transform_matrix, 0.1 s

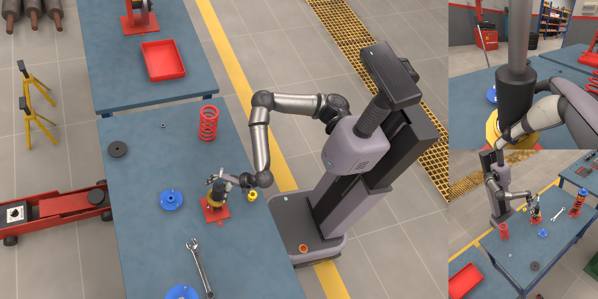R 566 17 127, 64 29 -71, 48 -88 7, 81, tips 12 -10 102, 20 88 105, 5 89 105, -9 34 55. Base. Camera 782 584 1349, -20 -51 -83, -97 23 9
matrix: 0.604 0.477 0.639 0.566 0.385 -0.876 0.290 0.017 0.698 0.071 -0.713 0.127; gripper: 0.081; thumb: 0.012 -0.010 0.102; index: 0.020 0.088 0.105; middle: 0.005 0.089 0.105; ring: -0.009 0.034 0.055
base: 0.000 0.000 0.000

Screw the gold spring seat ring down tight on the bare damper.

matrix: 0.524 0.629 0.575 0.564 0.488 -0.774 0.402 0.020 0.698 0.070 -0.713 0.128; thumb: 0.012 -0.010 0.103; index: 0.020 0.090 0.104; middle: 0.005 0.089 0.106; ring: -0.009 0.034 0.056
